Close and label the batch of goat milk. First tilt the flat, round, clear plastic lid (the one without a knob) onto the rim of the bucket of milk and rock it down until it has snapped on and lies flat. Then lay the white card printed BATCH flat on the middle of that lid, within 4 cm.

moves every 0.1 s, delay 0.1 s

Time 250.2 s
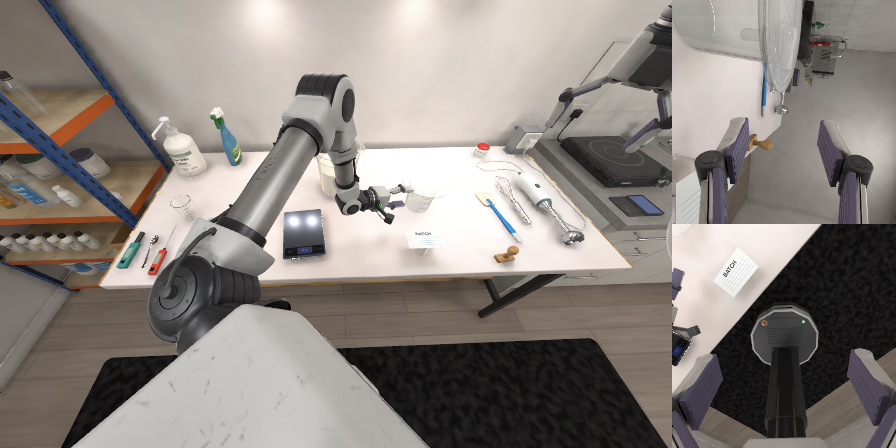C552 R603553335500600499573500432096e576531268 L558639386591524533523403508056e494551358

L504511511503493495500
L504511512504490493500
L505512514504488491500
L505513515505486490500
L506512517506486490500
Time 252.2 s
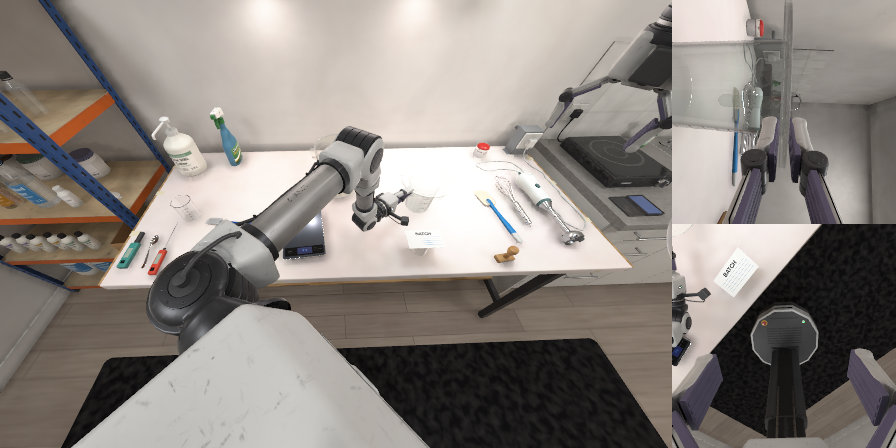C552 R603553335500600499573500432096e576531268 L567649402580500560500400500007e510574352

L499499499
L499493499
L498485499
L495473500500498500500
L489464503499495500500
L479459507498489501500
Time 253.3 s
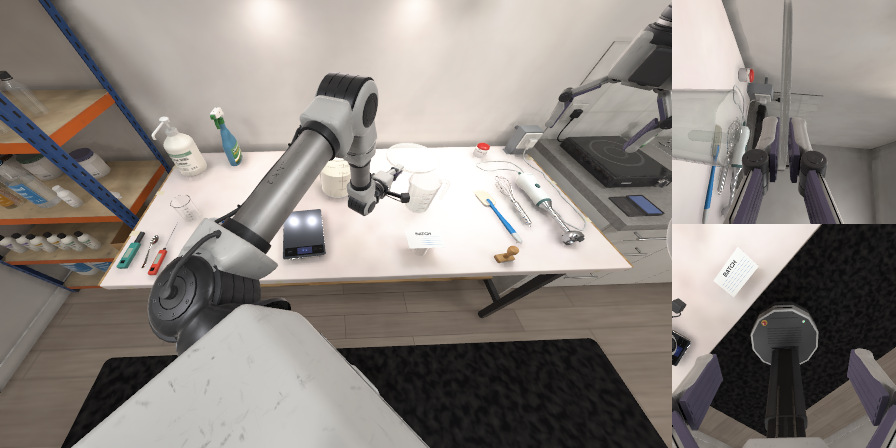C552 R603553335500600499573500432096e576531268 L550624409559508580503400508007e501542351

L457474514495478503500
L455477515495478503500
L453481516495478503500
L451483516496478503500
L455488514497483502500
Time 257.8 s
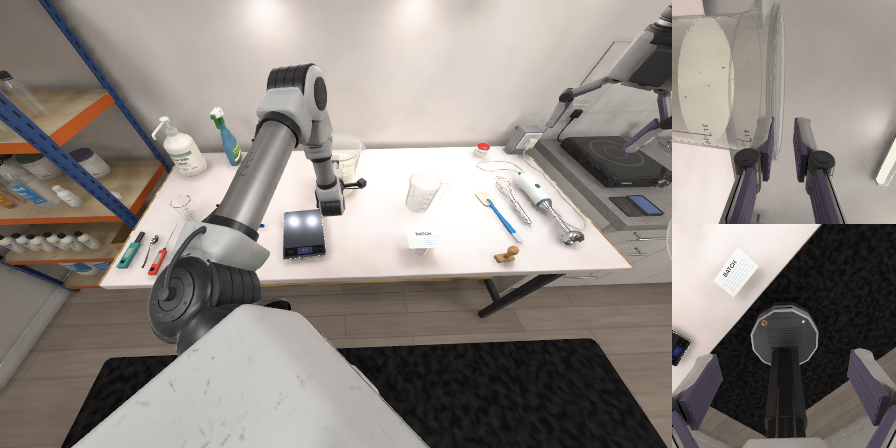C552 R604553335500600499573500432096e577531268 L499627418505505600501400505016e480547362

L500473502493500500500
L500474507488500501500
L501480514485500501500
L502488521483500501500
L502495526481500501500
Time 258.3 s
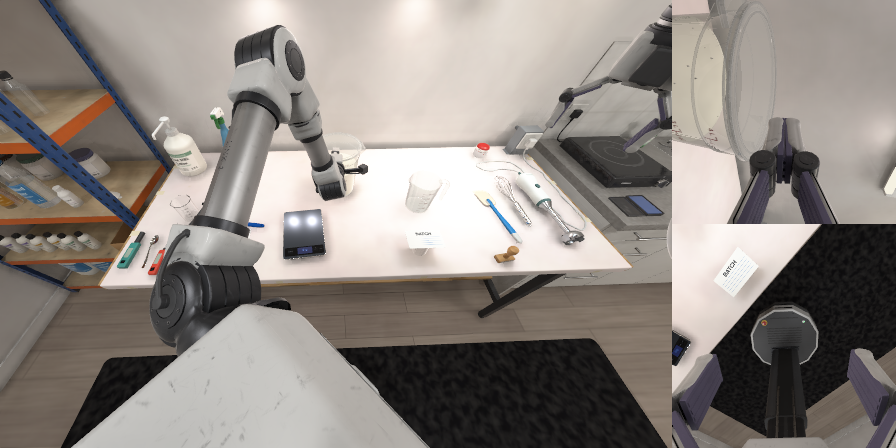C552 R604553335500600500573500432096e577531268 L499617422505521598502402521000e468532358

L502500527481501501500
L502502527481501500500
L502503526481500500500
L502504528481500501500
L502506529483500501500
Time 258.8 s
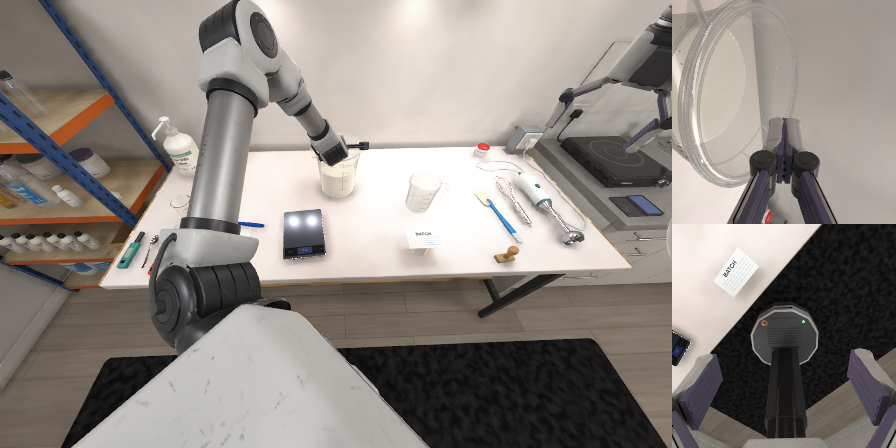C552 R604553335500600500573500432096e577531268 L500617436504550587503413550000e462528356

L503511527488501500500
L502516521
L501518512
L499516504
L499513499
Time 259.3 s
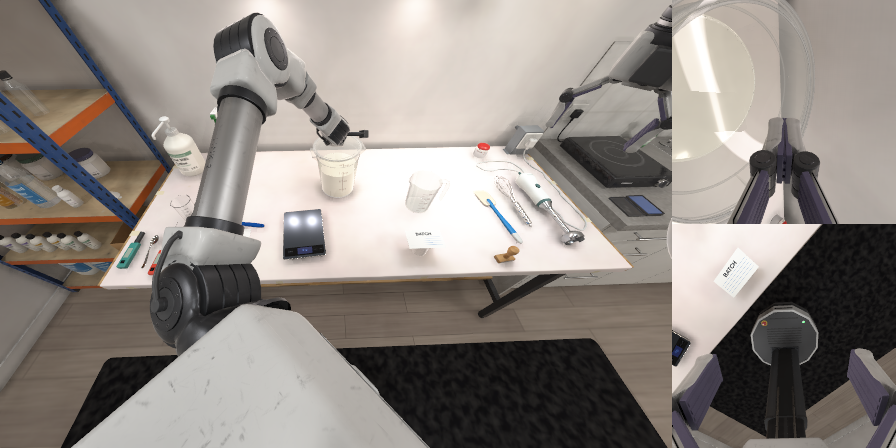C552 R604553335500600499573500432096e577531268 L501624447505562579504421561000e466534359

L499510498
L500508499
L500507501
L500510501
L500513502
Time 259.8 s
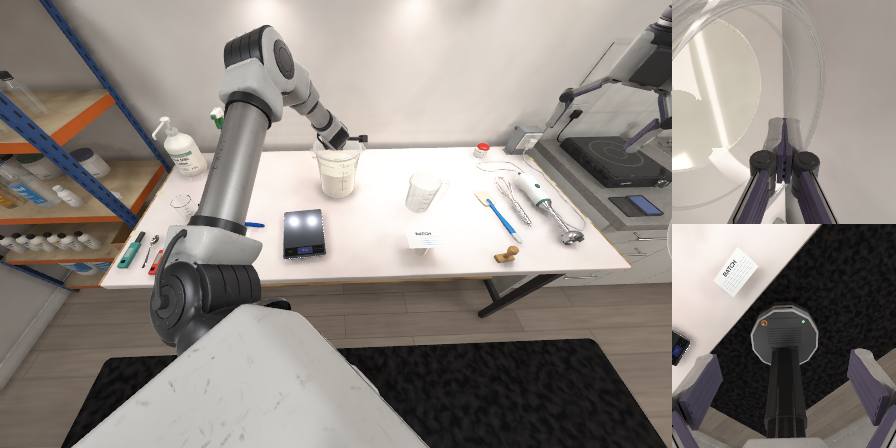C552 R604553336500600500573500432096e577531269 L501626448505561579503421561000e467537361

L500517501
L499519501
hold
hold
L498518501
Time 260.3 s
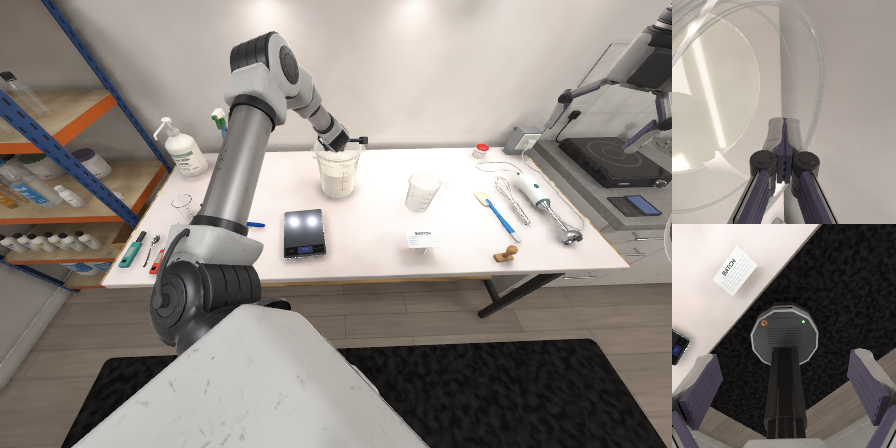C552 R604553336500600500573500432096e577531270 L502627450505559581503419559000e469538363

hold
hold
L498508501496500500540
L499497500496500500540
L502482495498500500540
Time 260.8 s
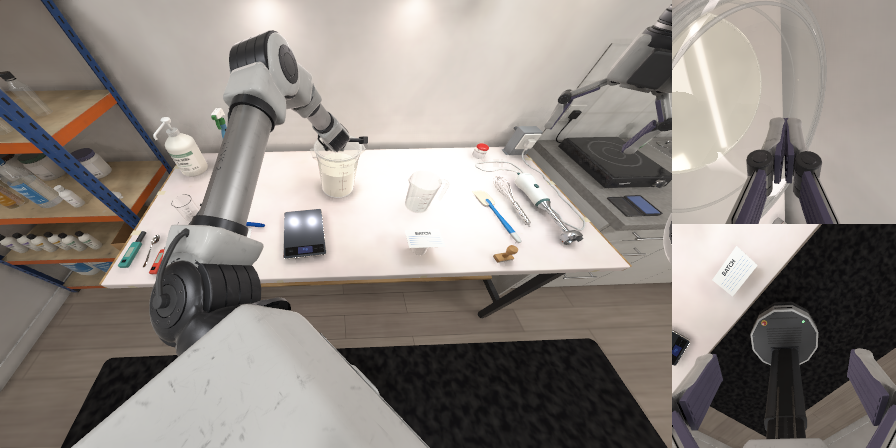C552 R604553336500600500573500432096e577531269 L501626449505561579503421561016e467537361

L506470484500501500531
L514471464501505499500
L522480450502509498500
L526494444504513497500
L528502445505517497500
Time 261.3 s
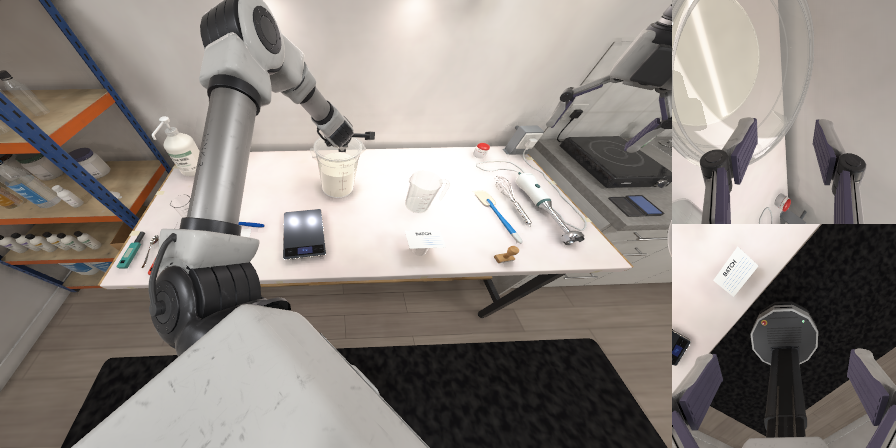C552 R604552335500600500573500432096e577530268 L509616433514559580508419558049e464524355

L527509447505519496500
L527512446505520496500
L526515445505521495500
L526518445506521495500
L525521447506521495500
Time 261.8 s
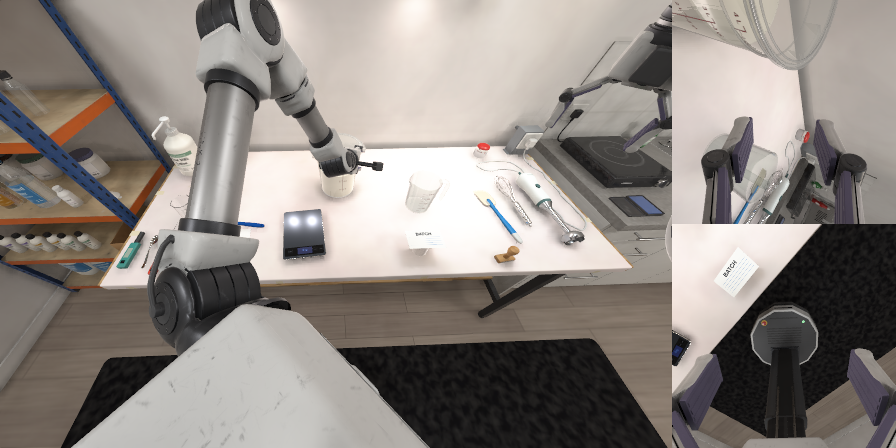C552 R604553335500600499573500432096e577531268 L521622407542550575520414546050e466524354

L524524448506521495500
L524526448505522495500
L523527448505522495500
L523527448505522495500
L523527447506522495500
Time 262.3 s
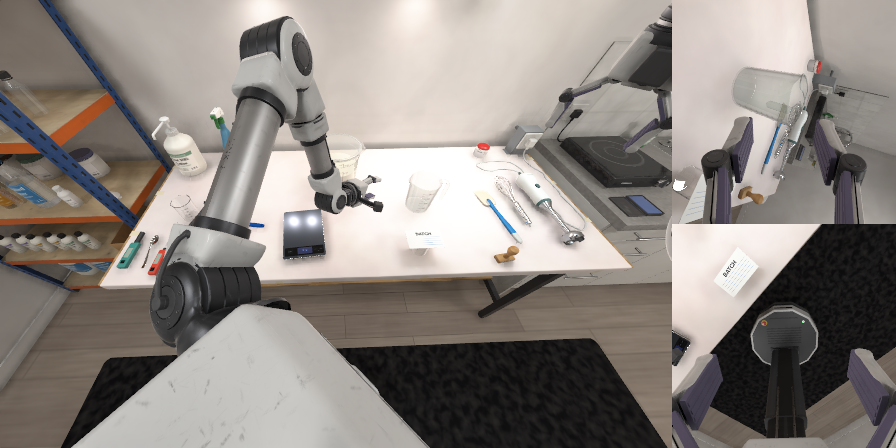C552 R604553335500600499573500432096e577531268 L533633383569540560526408530050e478536358

L523527448506521495500
L523528447506521495500
L522528448505520495500
L522529448505518496500
L521528453503514497500
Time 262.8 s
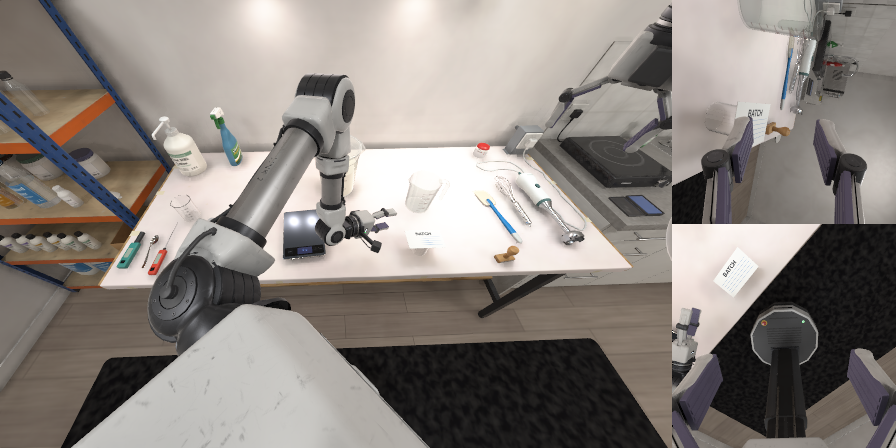C552 R603553335500600499573500432096e576531268 L543646360587530538527405513050e498554357

L520526460502509498500
L517522472501505498500
L514519482501503499500
L508511492
hold
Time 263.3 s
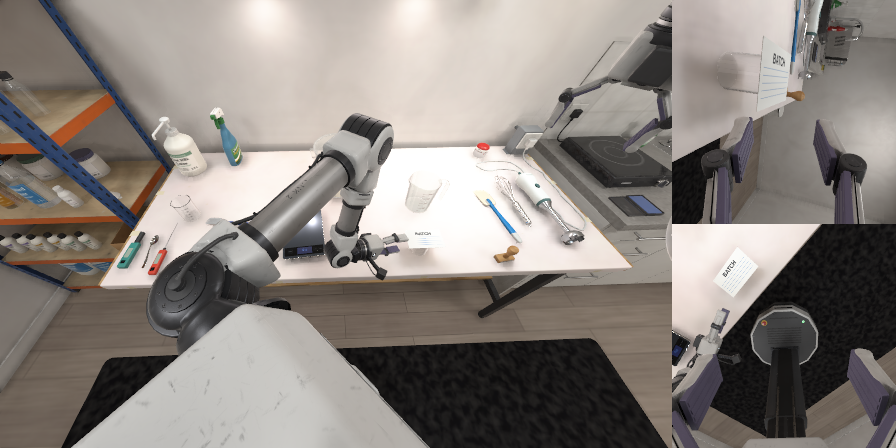C552 R603553335500600499573500432096e576531268 L551656348591527531526404509050e514567349

hold
hold
hold
hold
L503506501501499499500
L506511504501499497500
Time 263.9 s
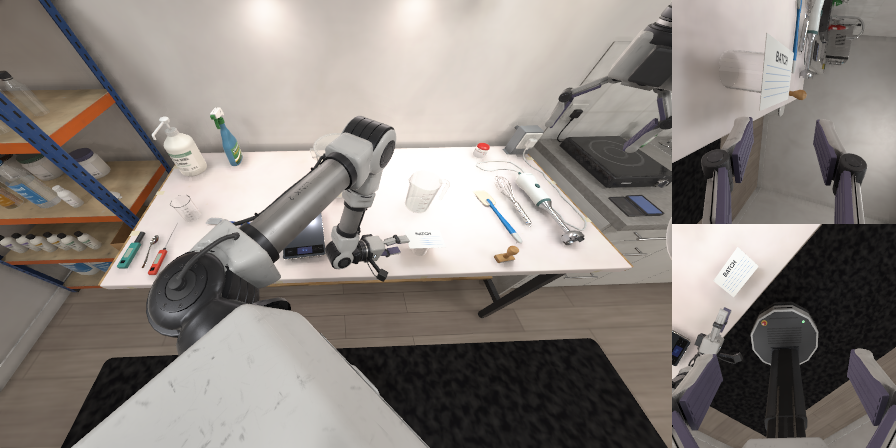C552 R603553335500600499573500432096e576531268 L551656348591527531526404509050e514567349

L511515508502497494500
L515514510503496493500
L519511509503496493500
L520506508502497495500
L518503506501499497500
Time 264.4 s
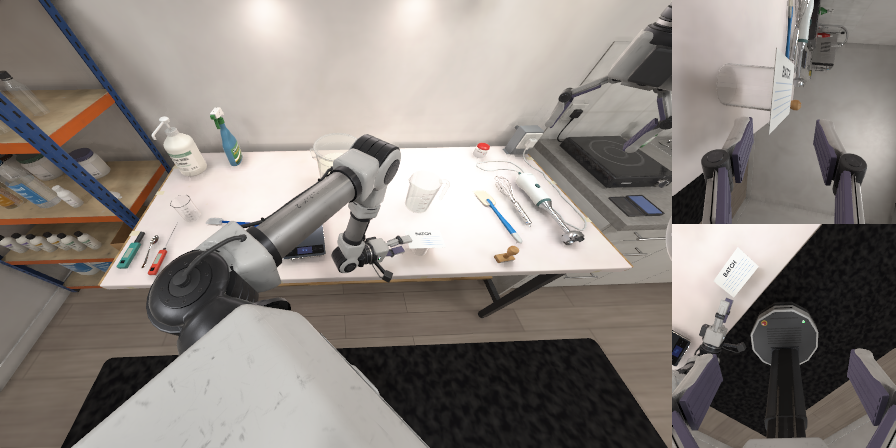C552 R603553335500600499573500432096e576531268 L558662352592517536516402506050e520577345

L513501504
L507501502
hold
hold
hold
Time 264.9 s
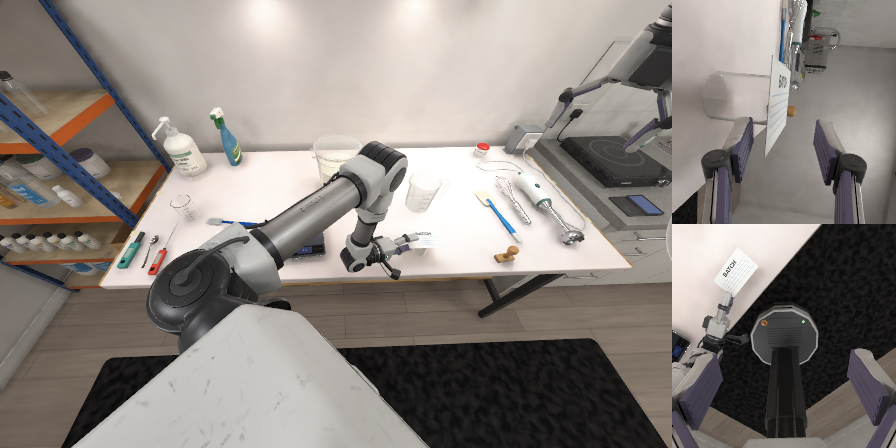C552 R603553335500600499573500432096e576531268 L562662354592516536515401506050e521577343

hold
hold
L499500499
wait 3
L499501499500500500460
L499501499500500500460
L500501499500500500460
L500500499500500500466
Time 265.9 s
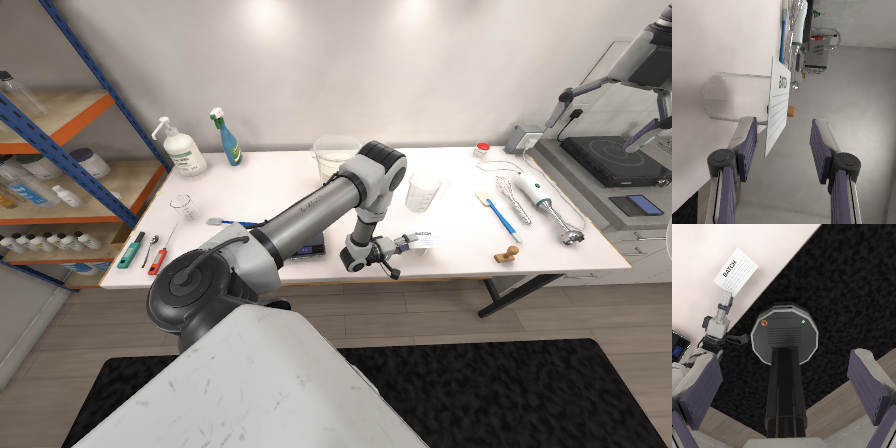C552 R603553335500600499573500432096e576531268 L562662354592516536515401506010e521577344

hold
hold
L500496499
L499488499
L498477501501499500500
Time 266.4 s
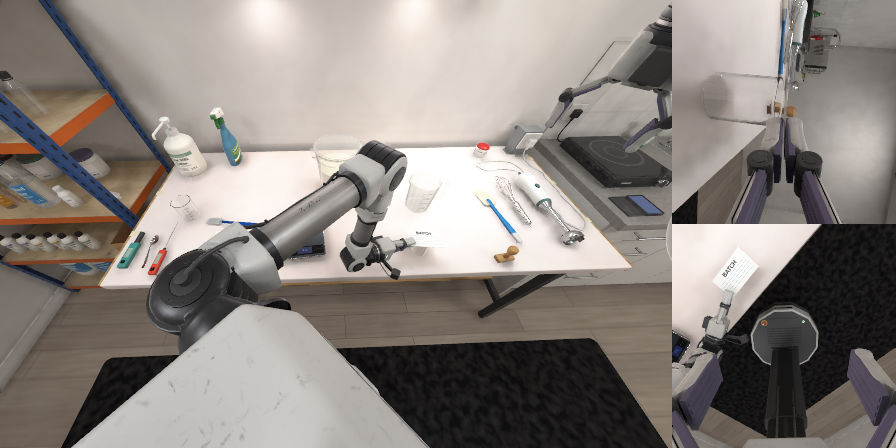C552 R603553335500600499573500432096e576531268 L562661354592516536515401506001e521575343

L495468505500498500500
L490460513500496500500
L483455521499492500500
L477453528499486500500
L474453532498482501500
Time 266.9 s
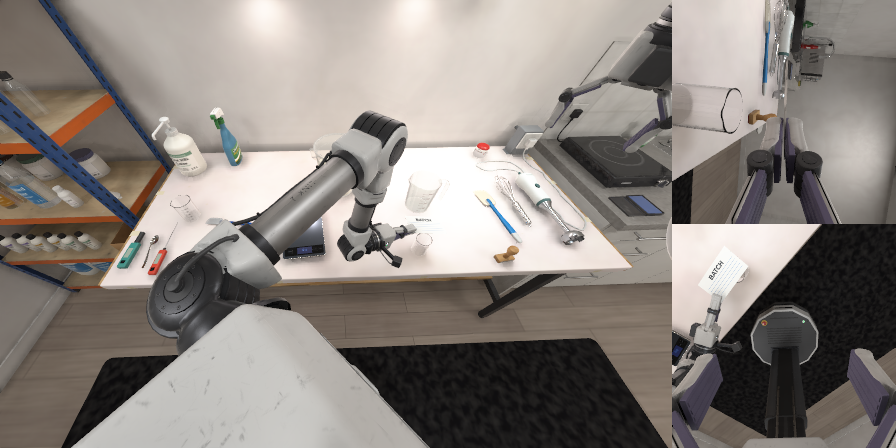C552 R603553335500600500573500432096e576531268 L557644361589517543515401508001e514555346

L473455534498479501500
L473458535498478502500
L471462537498476502500
L468466539497476502500
L466472542497477502500
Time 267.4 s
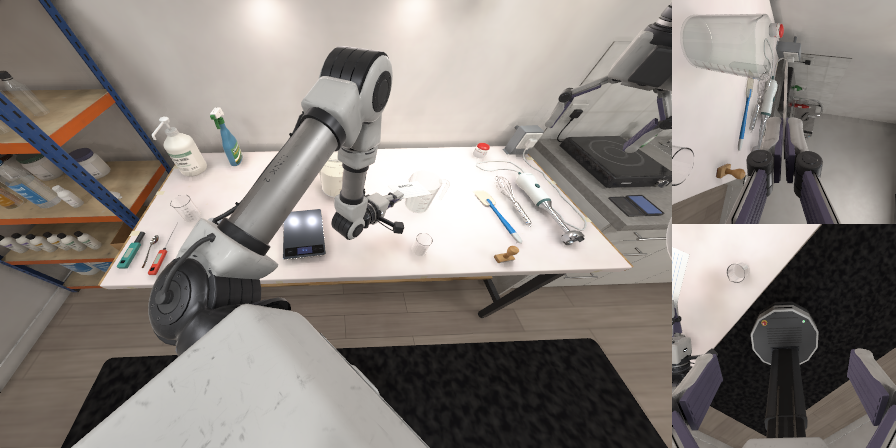C552 R603553335500600500573500432096e576531268 L544623378569521570513402517001e502532345

L463476545498477502500
L462481546498477502500
L461486546497477502500
L461490547497476502500
L461494547498476502500
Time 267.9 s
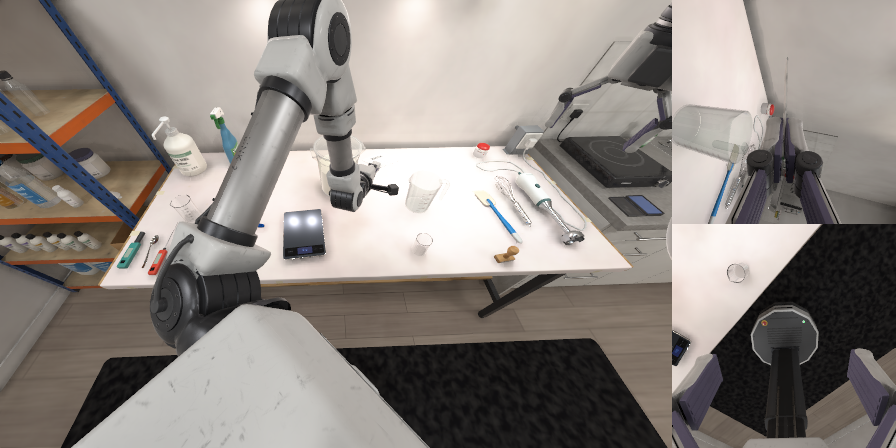C552 R603553336500600500573500432096e577531268 L527613400539527588509404525001e485523348

L461497548498477502500
L460498548498480502500
L460499547498484502500
L462500544499489501500
L468506537499493501500
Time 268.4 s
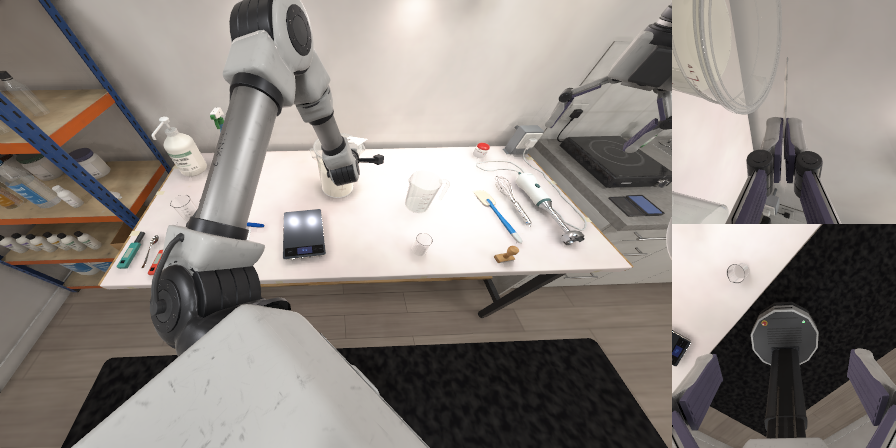C552 R603553336500600500573500432096e576531268 L508612423509531595503405530001e470526354

L478515526
L487520514
L495519505
L499512501
L500506499
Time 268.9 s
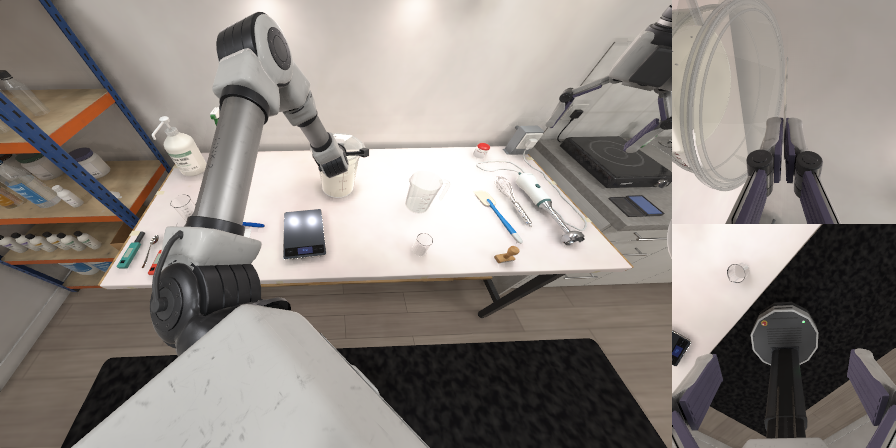C552 R604553335500600499573500432096e577531268 L500619433505531595502405531001e467533359

L499502498
hold
hold
L500501499499500500510
L501501498498500500500
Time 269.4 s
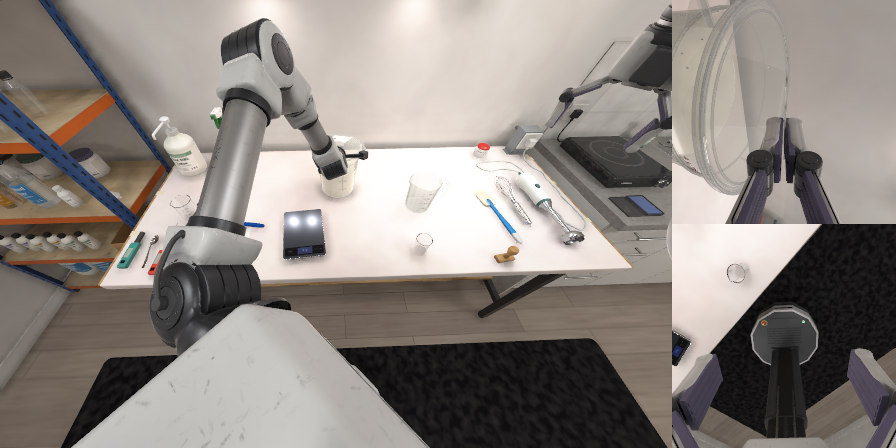C552 R604553335500600499573500432096e577531268 L500620433505531595502405531001e467534359

L501503497494500500500
L500505496490500500500
L499506495488500500500
L499506493487500501500
L499504490488500501500
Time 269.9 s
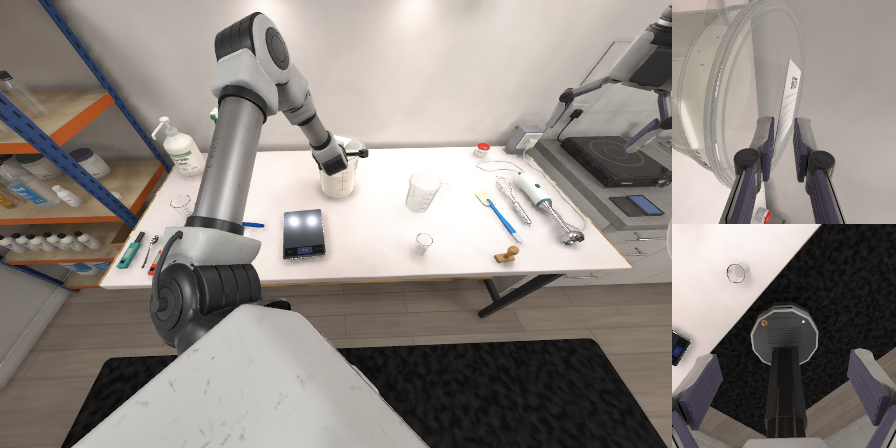C552 R604553335500600499573500432096e577531268 L500622432505543590502410543016e464531358

L500501487491500501500
L500500483495500500500
L499499480
L498495475
L498488471
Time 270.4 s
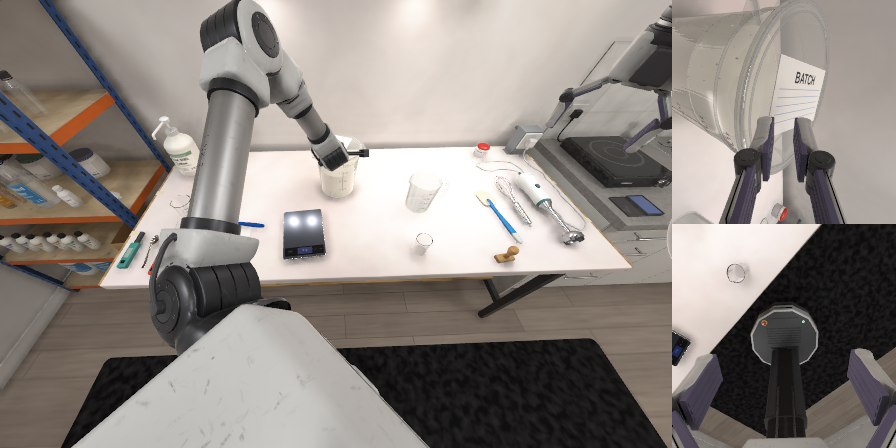C552 R604553335500600499573500432096e577531268 L500623425505553585503415553016e462527356

L498476467
L498468465
L498468468
L498474475
L499485486
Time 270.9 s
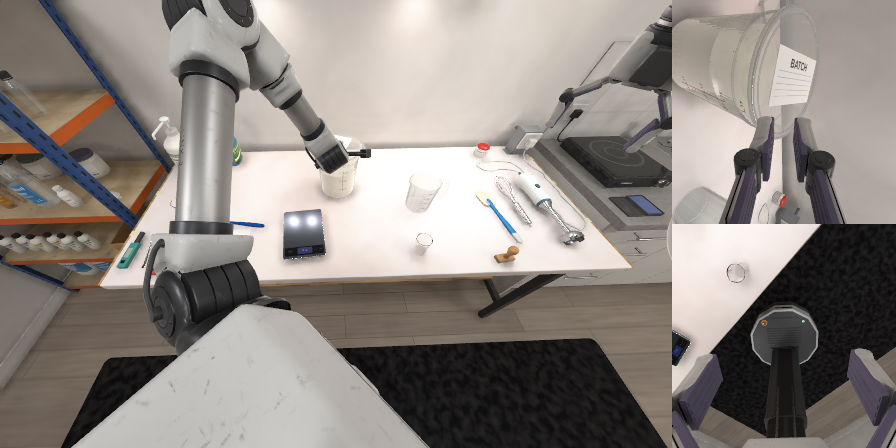C552 R604553335500600499573500432096e577531268 L499610411505553585503415553016e455516348

L500494494
hold
hold
hold
hold
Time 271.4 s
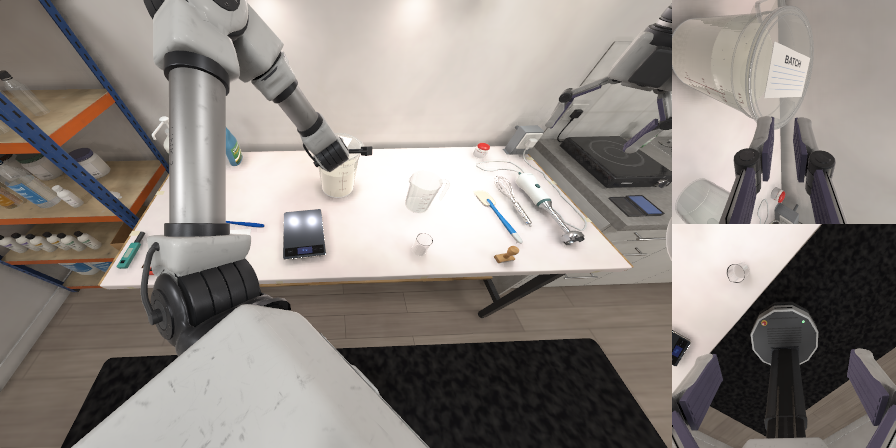C552 R604553335500600499573500432096e577531268 L499608408505553585503415553016e455514347

hold
L500499498
L501499498
hold
hold
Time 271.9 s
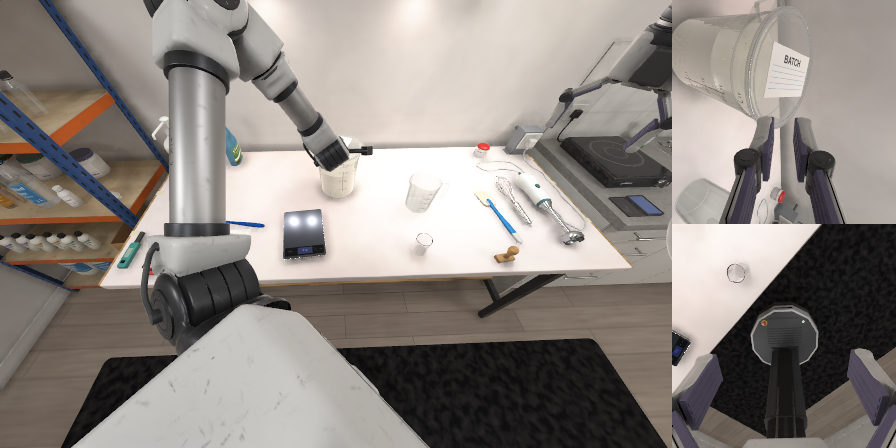C552 R604553335500600499573500432096e577531268 L499608408505553585503415553016e455514347

hold
hold
hold
hold
hold
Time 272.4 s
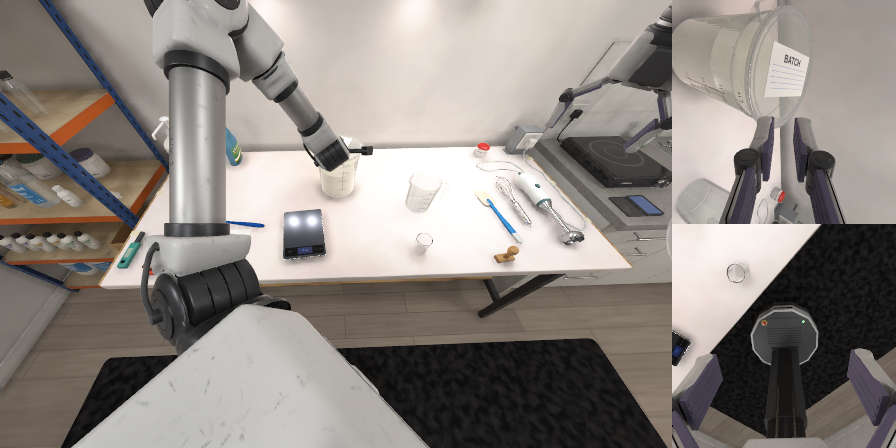C552 R604553335500600499573500432096e577531268 L499608408505553585503415553016e455514347

hold
hold
hold
hold
hold
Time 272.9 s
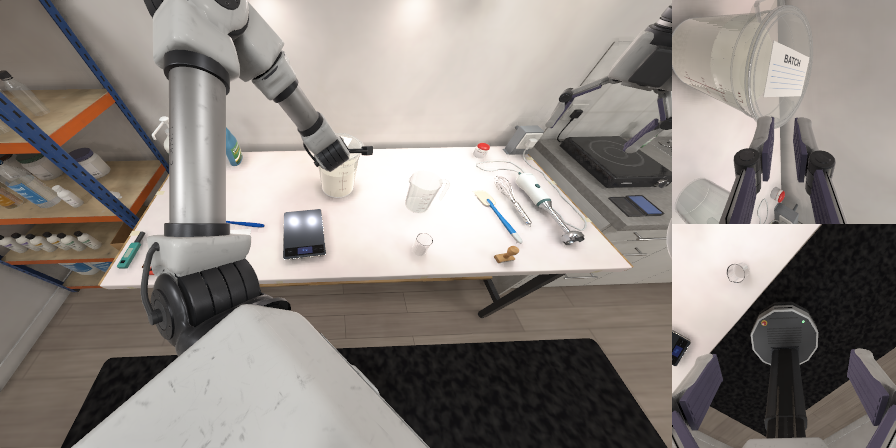C552 R604553335500600499573500432096e577531268 L499608408505553585503415553016e455514347

done
